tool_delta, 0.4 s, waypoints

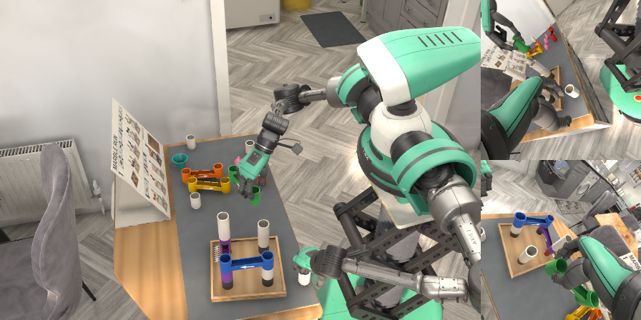R 4 1003 1037, -2 100 2, -71 0 -70, 27, tips 15 23 125, 25 64 126, 6 65 125, -10 42 56, -22 41 51. L 159 1093 792, 0 100 0, 35 0 -94, 46, tips 15 -16 124, 24 -77 125, 6 -78 125, -10 -41 66, -22 -39 59. Base. Camera 1942, -2 64 76, 100 4 0

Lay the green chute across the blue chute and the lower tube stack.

R635594472502499550485t503527492i498488496m499487494r499500501l501500500 L500500500500500500500t500500500i500500500m500501500r500500500l500500500 B500500500
